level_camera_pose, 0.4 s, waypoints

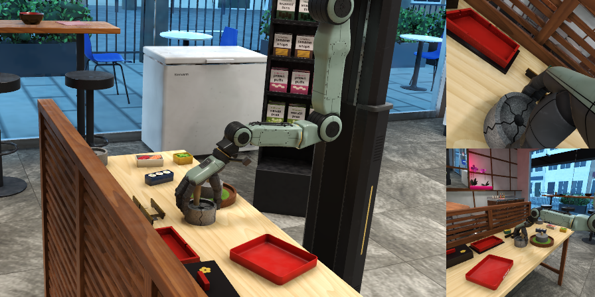R -20 761 1698, 0 100 0, -91 0 -41, 92, tips 19 0 149, 27 112 150, 5 111 150, -16 106 145. Camera 805, 2 31 95, 100 -7 0
R495690675500600500409500459092t500500500i500500500m500500500r500500500

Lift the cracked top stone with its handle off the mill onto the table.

R495691675500600500409500459095t500499500i500501500m500501500r500502500
